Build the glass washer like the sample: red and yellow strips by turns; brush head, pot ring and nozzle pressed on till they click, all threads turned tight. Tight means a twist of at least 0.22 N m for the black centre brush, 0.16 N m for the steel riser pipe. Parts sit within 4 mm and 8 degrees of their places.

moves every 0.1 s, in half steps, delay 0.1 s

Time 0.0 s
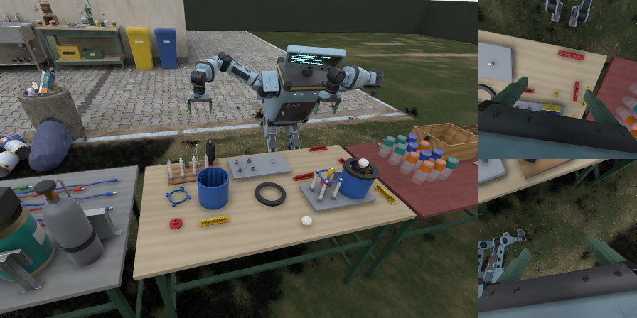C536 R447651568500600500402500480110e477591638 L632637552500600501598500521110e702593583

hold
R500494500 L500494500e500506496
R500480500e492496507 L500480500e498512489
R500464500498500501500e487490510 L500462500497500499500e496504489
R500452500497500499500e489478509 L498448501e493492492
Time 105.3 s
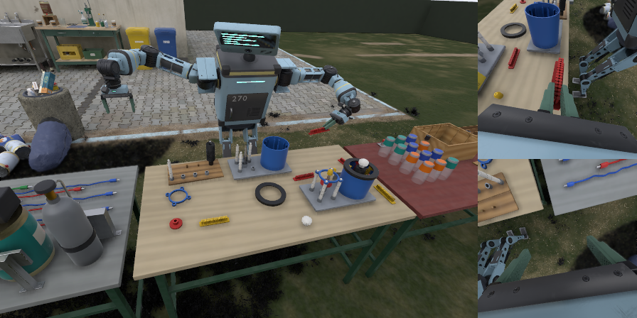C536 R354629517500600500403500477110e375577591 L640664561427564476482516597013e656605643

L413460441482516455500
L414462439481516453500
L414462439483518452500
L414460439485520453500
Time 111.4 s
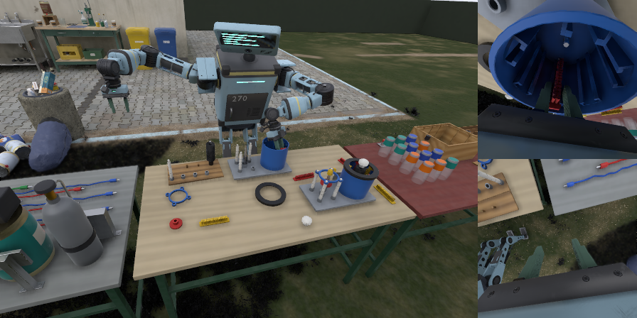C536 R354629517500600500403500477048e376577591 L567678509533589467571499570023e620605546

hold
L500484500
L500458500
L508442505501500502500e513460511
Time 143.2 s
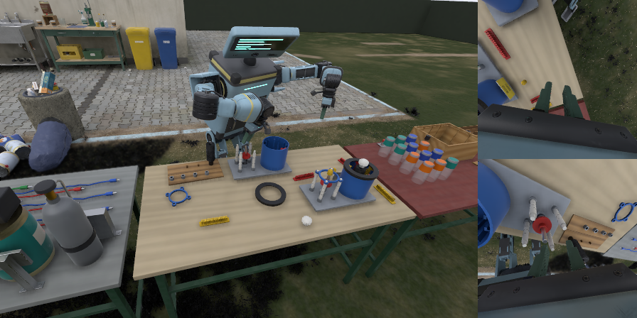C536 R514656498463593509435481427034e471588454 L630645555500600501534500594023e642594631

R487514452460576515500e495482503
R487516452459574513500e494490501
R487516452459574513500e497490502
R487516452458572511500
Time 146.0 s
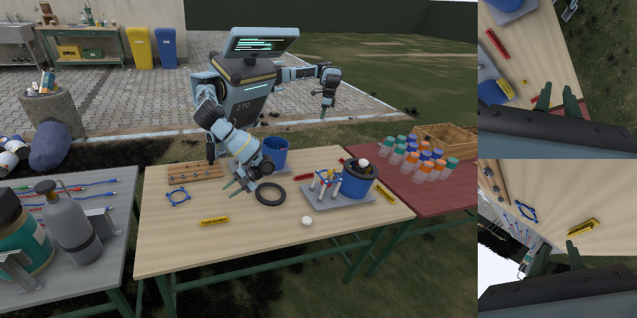C536 R493679425424564485560558445034e475599453 L630645555500600501534499594023e642594631

R489530455432548492500e513546502
R489544458438542493500e515556505
R491562466448534494500e524564509
R495564477465522496500e518566510
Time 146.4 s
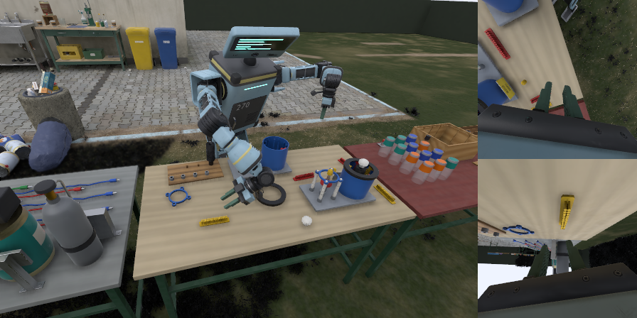C536 R490686415420558483533517407034e479608453 L630645555500600501534499594023e642594631

R498552489483510499500e511554510
R499532498495502499500
R498516501
R499502498500500500500
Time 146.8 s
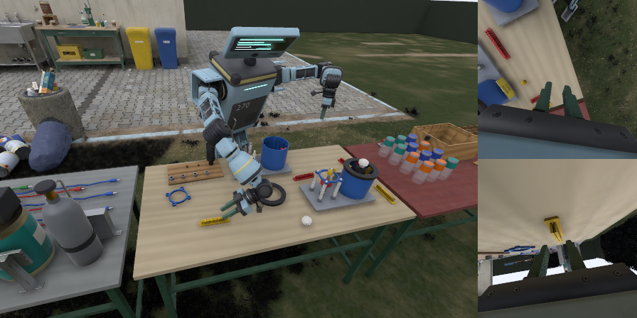C536 R489697412419556481523501403034e482620455 L630645555500600501534499594023e642594631

hold
R501500502500500500500
hold
hold
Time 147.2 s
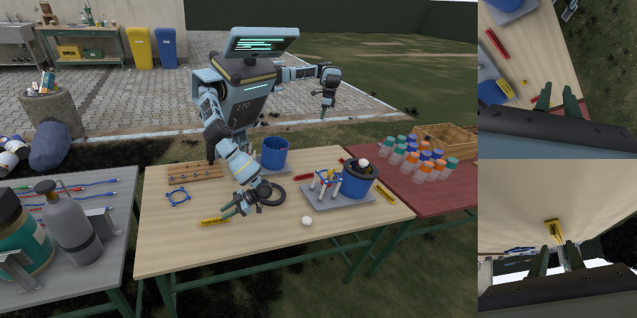C536 R489698412419556481523500403034e483620456 L630645555500600501534499594023e642594631

hold
R501514497
R501526497498500501500
R502528499
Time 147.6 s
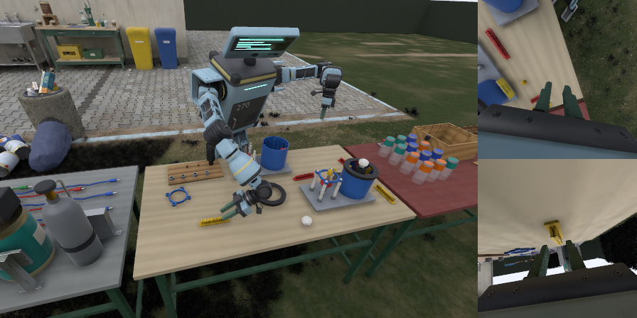C536 R489700412419556481522500403034e483621456 L630645555500600501534499594023e642594631

R502520499
R500512500
hold
hold
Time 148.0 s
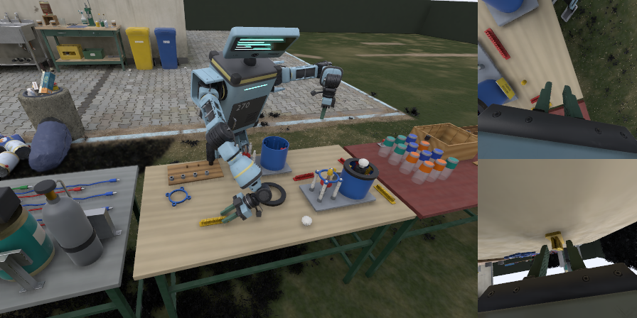C536 R489703411419555481523500403034e485625457 L630645555500600501534499594023e642594631

R500500500500500500474
hold
hold
hold
hold
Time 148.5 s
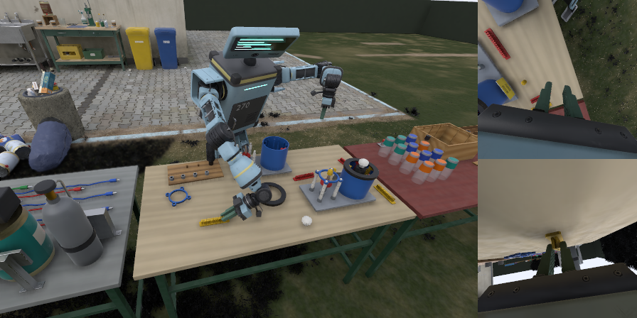C536 R489703411419555481523500403013e485625457 L630645555500600501534499594023e642594631

hold
hold
R500500500500500500504
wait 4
R501472502
R503440505507496500500
R512416516525484499500
R520410530544470499500
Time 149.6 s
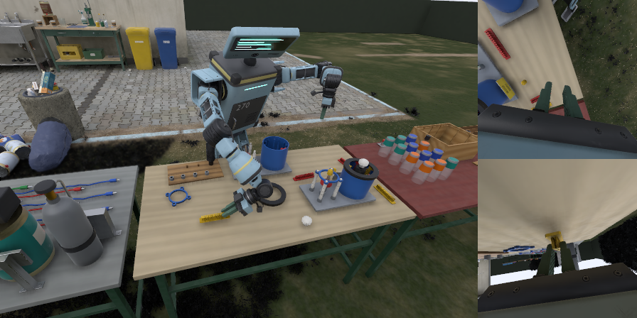C536 R490695412420556481526504403013e483619455 L630645555500600501534499594023e642594631

R528422539557458498500
R532446549563450497500
R534462549565446496500
R533470548563444497500
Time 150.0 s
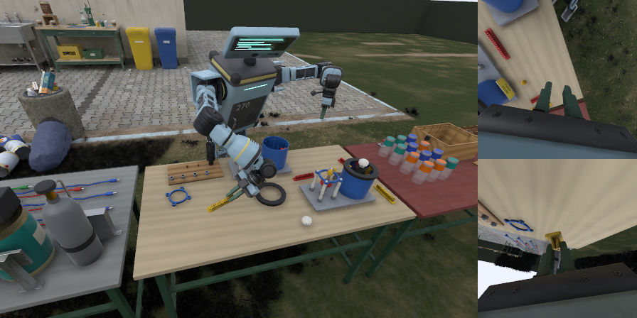C536 R496680422428567482556541428013e474605452 L630645555500600501534499594023e642594631

R533474548561442496500e488470500
R536472548558440495500
R536470548555438495500
R534474549554436493500
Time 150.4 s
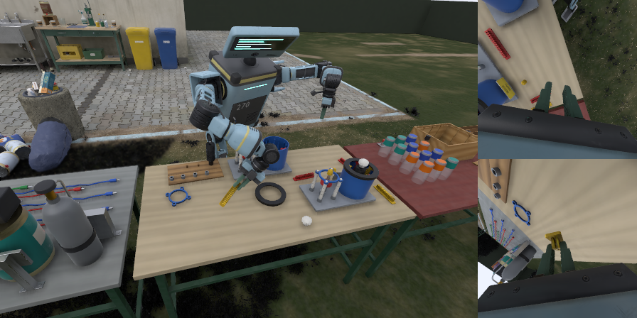C536 R504674432439578485579559483013e470598452 L630645555500600501534499594023e642594631

R534470549551434492500
R534470549549432492500
R536470548546428491500
R534472549543428490500
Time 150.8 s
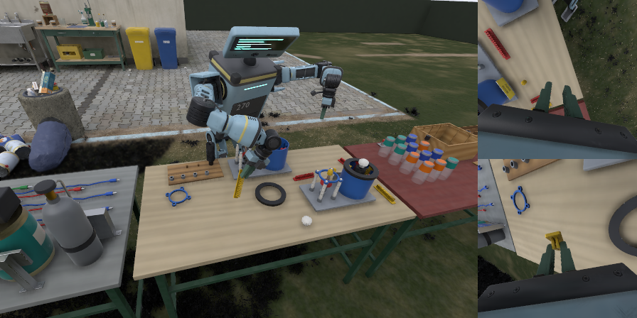C536 R512667443451587489575548546013e467594452 L630645555500600501534499594023e642594631

R534472549539426491500e494484501
R536470548538424489500e497484502
R536470548535424488500e497488502
R533470548532424488500e494490501
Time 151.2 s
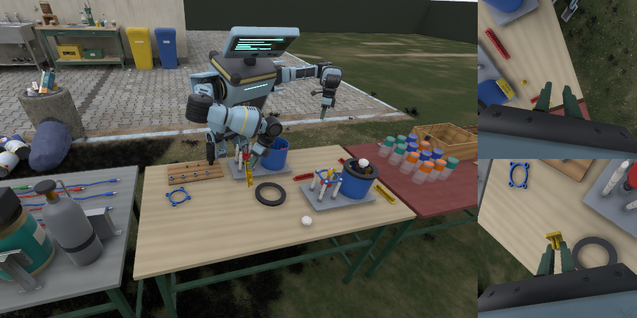C536 R520661454465593492538522590013e466591453 L630645555500600501534499594023e642594631

R536470548529422487500e498492501
R536470548525422487500e500496500
R536470548521420485500e501492502
R534470549520420483500
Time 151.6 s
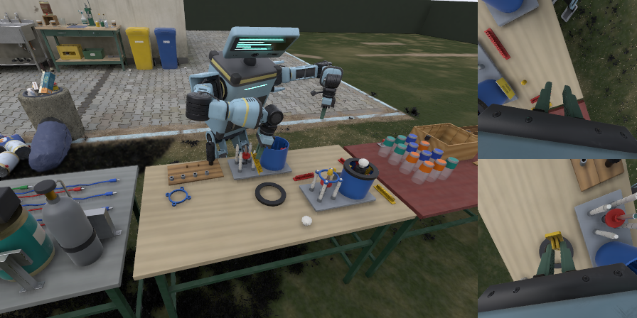C536 R528654464479598495481501598013e465590453 L630645555500600501534499594023e642594631

R535468551517418482500
R534470549514418485500
R536468548510418482500
R537470550508418481500e510494501
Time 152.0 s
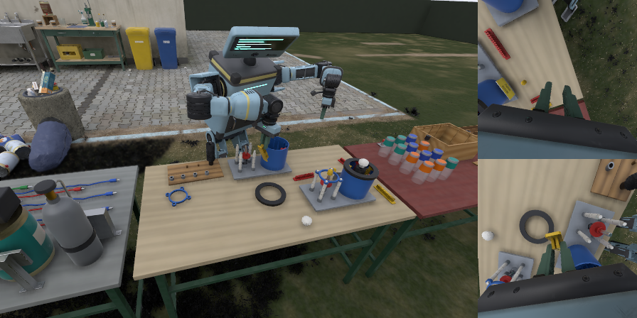C536 R537647475495600499427497568013e466589453 L630645555500600501534499594023e642594631

R537470550505418481500e513492502
R536468548502418480500
R536466548498418478500
R534468549495418477500
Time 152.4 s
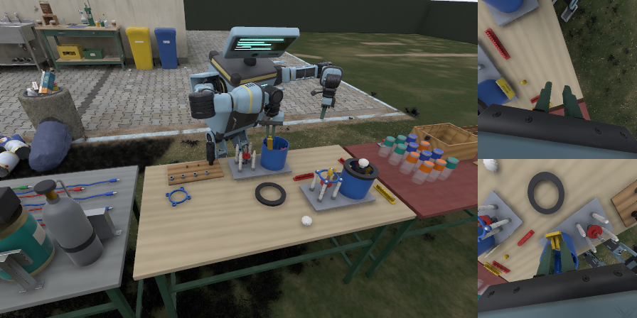C536 R545640486510599503401509512013e469588454 L630645555500600501534499594023e642594631

R537468550491418477500e517496501
R537468550488420477500e521492504
R536466548486422476500e521494504
R536466548482422474500e524498504
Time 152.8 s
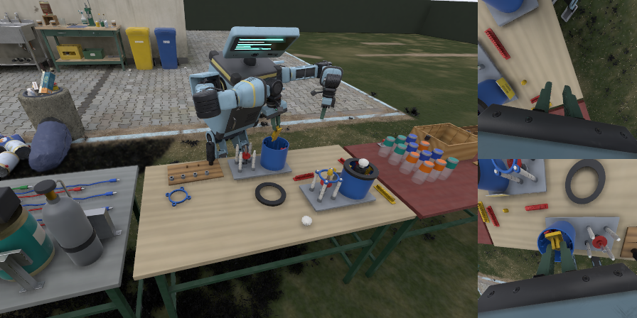C536 R553633496525597506416524452013e473587454 L630645555500600501534499594023e642594631

R534466549479422473500e524498504
R534468549477422474500e526498505
R536470548475424473500e527494507
R536476548471426471500
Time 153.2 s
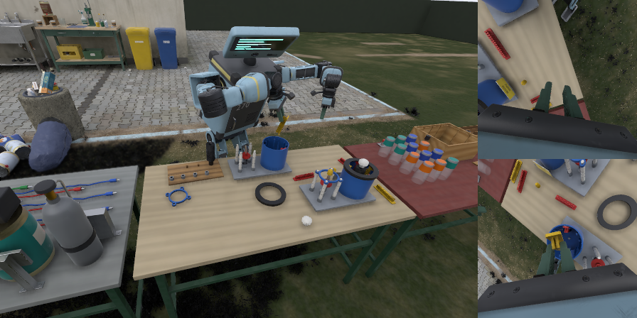C536 R561626507539592509463525410013e479586455 L630645555500600501534499594023e642594631

R534496549471430471500
R532524546470436474500
R523556530476454479500
R514572520487472487500
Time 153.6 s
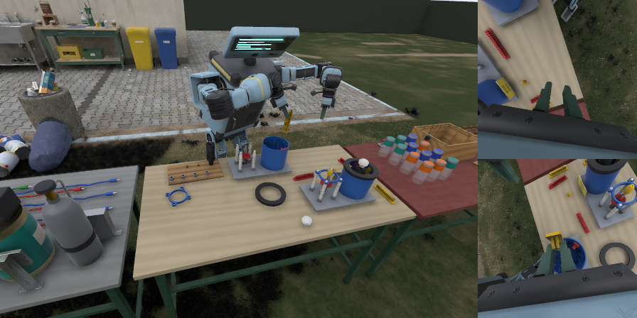C536 R569627517551585512515505401013e486588456 L630645555500600501534499594023e642594631

R505566509494486494500
R501546502
R498524501
hold
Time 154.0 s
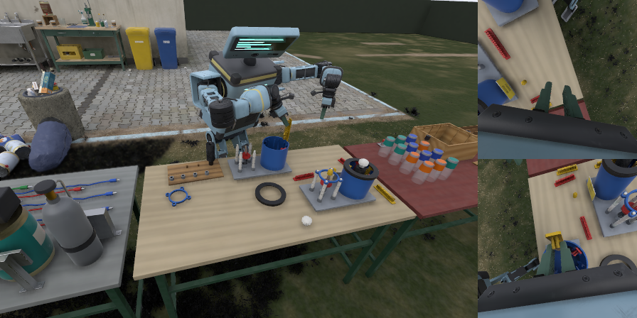C536 R570640519553584513525500403013e488597456 L630645555500600501534499594023e642594631

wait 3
R502502499
R502506499
R500508500
R499508503501500497500
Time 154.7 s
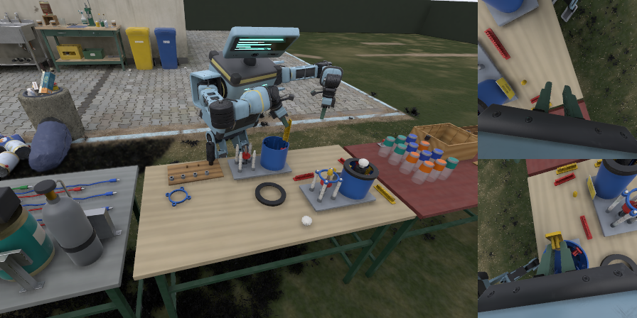C536 R570641519553584513524500403013e488598456 L630645555500600501534499594023e642594631

R499510503
R500510500
R502510499
R500510500
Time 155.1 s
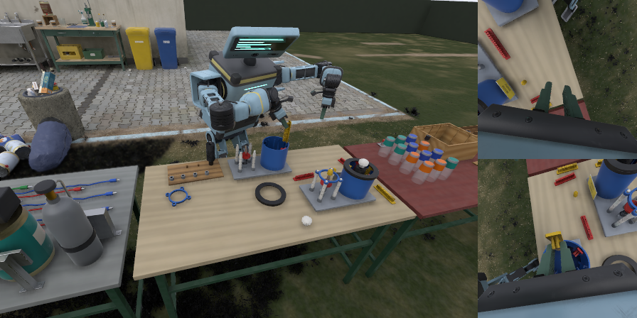C536 R570643519554583514524500403013e488600455 L630645555500600501534499594023e642594631

R501508502
R500508500
R500510500
R500510500e500500500
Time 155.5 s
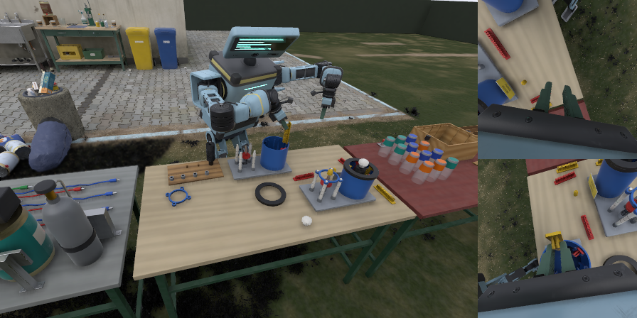C536 R570645519554583514524500403013e488601456 L630645555500600501534499594023e642594631

R500510500
R500510500
R500508500
hold
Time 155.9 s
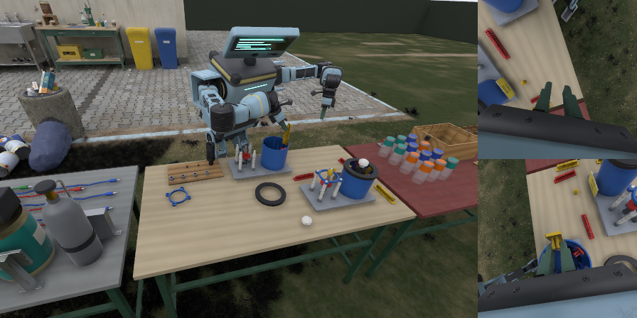C536 R570647519554583514524500403013e488602455 L630645555500600501534499594023e642594631

hold
R500500500
hold
R500516500
R500544500
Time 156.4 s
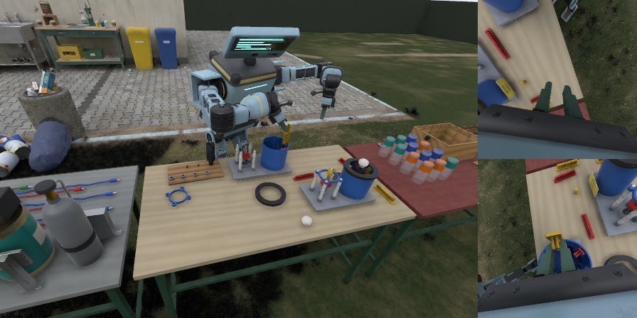C536 R570648519554583513524500403013e488602455 L630645555500600501534499594023e642594631

R500570500
R502586499
R500586500
R500578500
